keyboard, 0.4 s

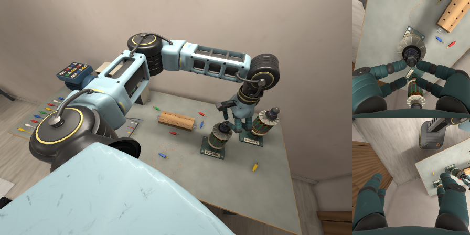R 435 56 -170, 0 100 0, -74 0 67, 112, tips 19 -66 131, 19 66 131, -19 66 131, -19 -66 131. L 208 412 274, 0 100 0, -20 0 98, 15, tips 18 16 109, 19 -16 109, -19 -16 109, -19 16 109. Base. Head 42 54. Camera 645, 0 81 59, 100 0 0

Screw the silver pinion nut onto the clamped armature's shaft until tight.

L> a5 f3 w7 q28 x10 thumb 0 -2 0 index 0 8 0 middle 0 8 0 ring 0 -8 1
